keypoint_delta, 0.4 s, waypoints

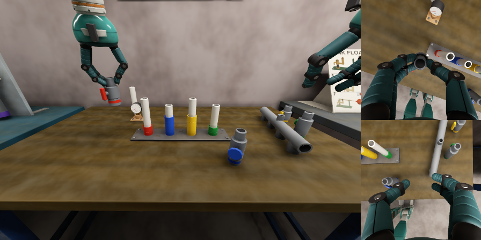R 308 35 269, 0 90 43, 100 0 1, 44, tips 0 -31 145, 12 30 146, -12 30 147. L -210 43 380, -10 96 26, 95 1 32, 17, tips 0 18 145, 12 -16 146, -12 -16 146. Base. Head 0 25. Camera 264, 0 42 91, 100 0 0

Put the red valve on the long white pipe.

R501500501494500499503500499t500500500i500500500m500500500 L577470535463499491497499488t500480491i500515494m500517493 B499500500
